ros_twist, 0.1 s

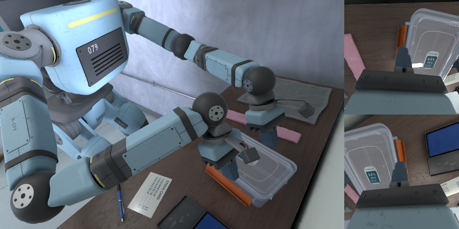R 678 -328 95, 33 -17 -93, -53 -85 -3, 0. L 766 -191 95, 28 -23 -93, -56 -83 4, 0. Camera 698 -660 514, -34 74 -58, 93 35 -10

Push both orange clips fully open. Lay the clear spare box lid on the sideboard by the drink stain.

right_twist: {linear: {x: -0.002, y: 0.000, z: 0.052}, angular: {x: 0.00, y: 0.00, z: 0.00}}
right_gripper: {position: 0.000}
left_twist: {linear: {x: -0.002, y: 0.000, z: 0.063}, angular: {x: 0.00, y: 0.00, z: 0.00}}
left_gripper: {position: 0.000}
